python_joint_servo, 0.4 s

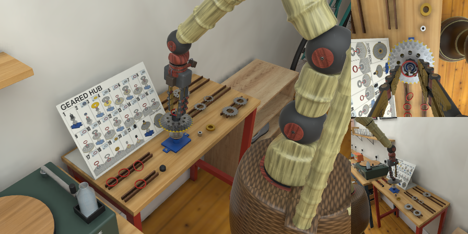R joints 16 -5 38 104 0 39 -90, 480 -131 175, 5 -2 -100, -96 27 -6, 39. Torso joints 213. Base. Camera 55 821 919, 33 -73 -60, -91 -41 -1
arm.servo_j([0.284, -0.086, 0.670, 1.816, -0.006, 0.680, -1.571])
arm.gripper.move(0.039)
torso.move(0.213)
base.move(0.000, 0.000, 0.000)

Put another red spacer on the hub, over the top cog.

arm.servo_j([0.283, -0.085, 0.674, 1.818, -0.006, 0.672, -1.571])
arm.gripper.move(0.029)
